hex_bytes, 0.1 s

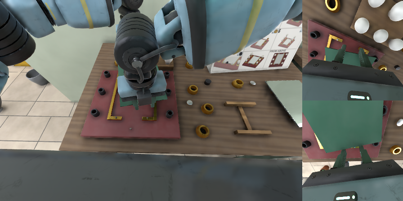R -22 321 182, 1 100 3, 98 -1 18, 40. L -65 318 418, 0 100 -2, 98 1 18, 40. Base. Camera 1227, 0 85 52, 100 0 0

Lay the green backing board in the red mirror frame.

7FE7E17E67FC7FE827A2B7FD7FF7ED80C803823A2B800800800
